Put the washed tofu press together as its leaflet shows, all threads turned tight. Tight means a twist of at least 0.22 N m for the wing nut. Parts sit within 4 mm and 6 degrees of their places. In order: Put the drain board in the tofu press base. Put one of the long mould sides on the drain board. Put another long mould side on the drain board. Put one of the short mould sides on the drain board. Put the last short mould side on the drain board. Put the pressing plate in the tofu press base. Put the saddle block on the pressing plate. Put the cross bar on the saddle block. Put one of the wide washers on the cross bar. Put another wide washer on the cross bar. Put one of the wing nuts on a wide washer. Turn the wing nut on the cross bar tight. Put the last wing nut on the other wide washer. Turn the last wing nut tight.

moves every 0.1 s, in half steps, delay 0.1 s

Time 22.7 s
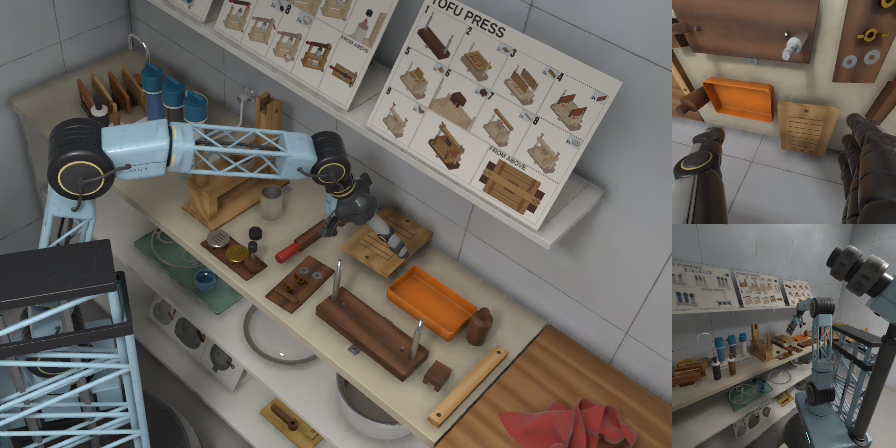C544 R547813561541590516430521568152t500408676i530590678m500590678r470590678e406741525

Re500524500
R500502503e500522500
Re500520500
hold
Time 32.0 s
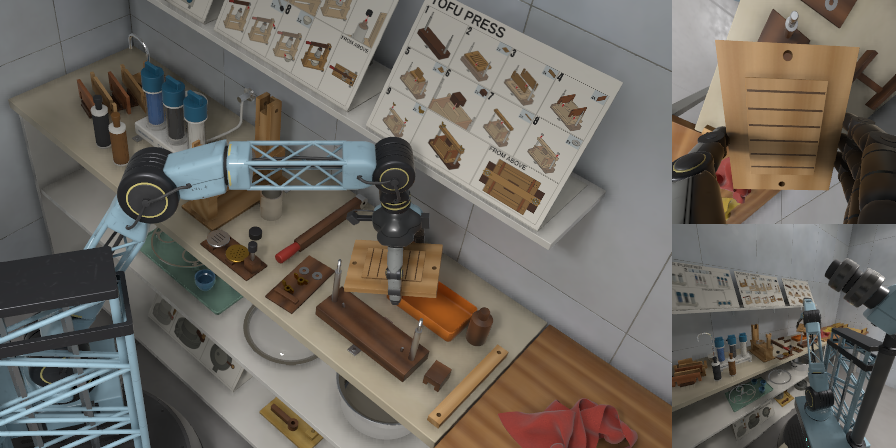C544 R563808533518598498526497597138t500418677i530580679m500580679r470580679e435761534

R472482443507558518500
R465488447508556520500
R465498461507544516500
R473510473506528511500
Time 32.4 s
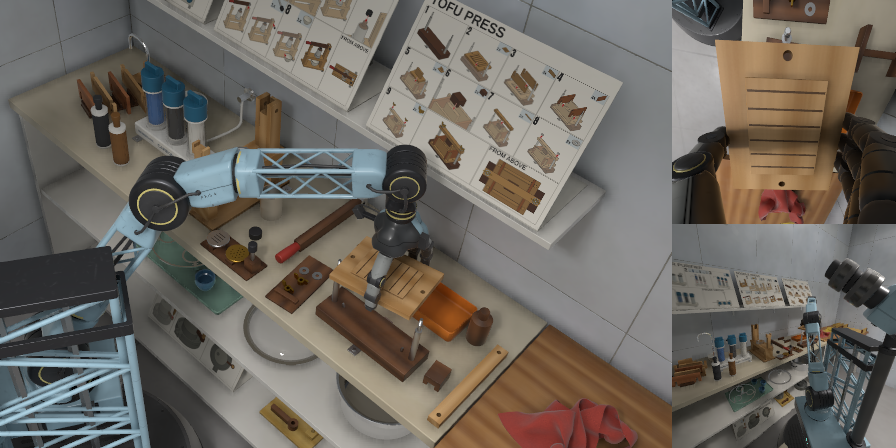C544 R557805522505600499562498579138t500418677i530580679m500580679r470580679e442765532

R482512487503514506500
hold
hold
hold
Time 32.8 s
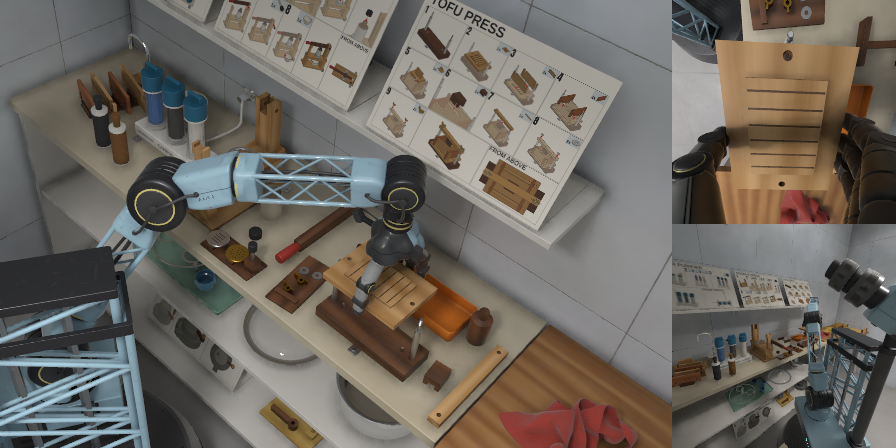C544 R554807520501600500569499572138t500418677i530580679m500580679r470580679e441764531

hold
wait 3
R503514503503500500500
R503534506
R501554504
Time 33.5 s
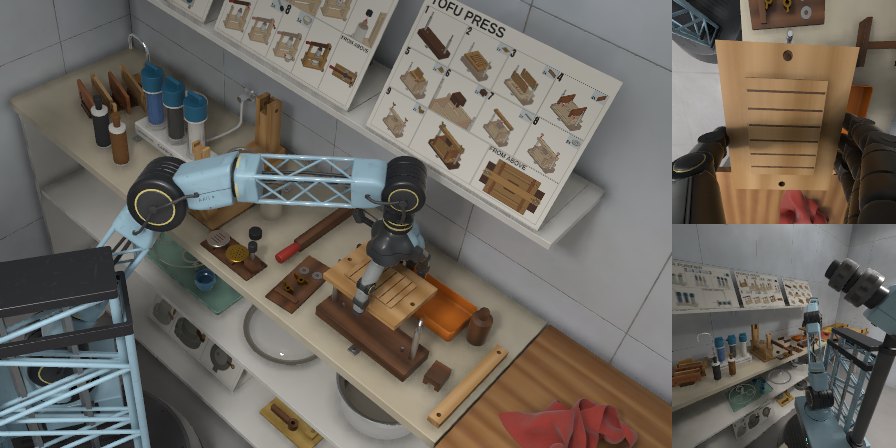C544 R554809520501600501569498573138t500418677i530580679m500580679r470580679e441764531

R500560503
R499566499
R500570500
R500572500
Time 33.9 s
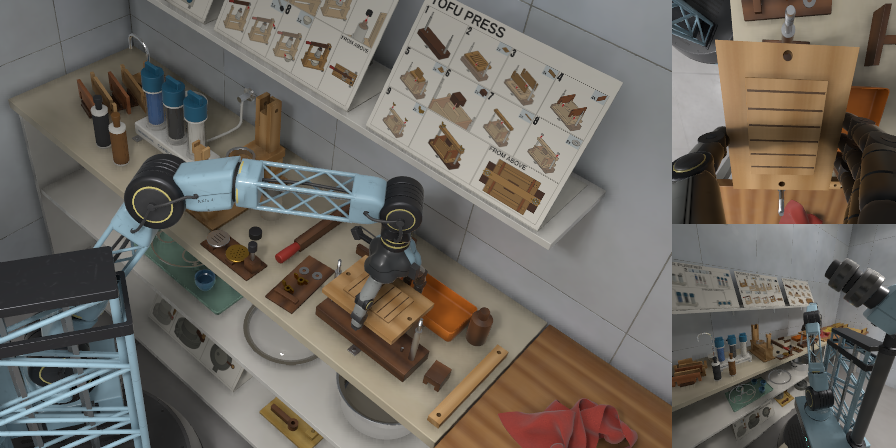C544 R555822520501600501569498573138t500418677i530580679m500580679r470580679e440763532

R500570500
R499560499
R497546500
R500526500
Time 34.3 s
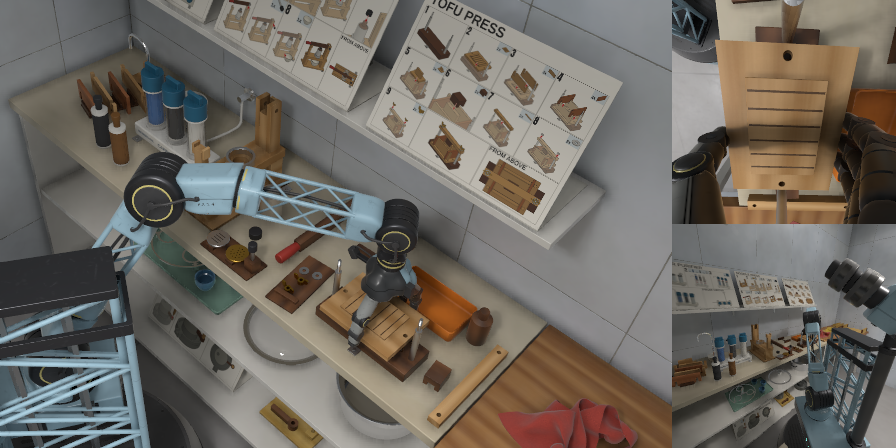C544 R555836520501600501569498573138t500418677i530580679m500580679r470580679e439763533

hold
R500498500
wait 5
R500506500
R500512500
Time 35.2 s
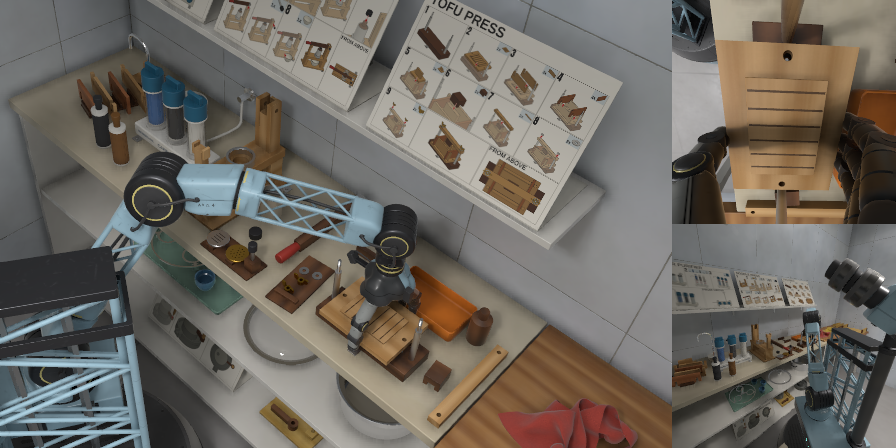C544 R554838521501600501569498573138t500418677i530580679m500580679r470580679e439763533

R499518501
R499518501
R500522500
R500524500
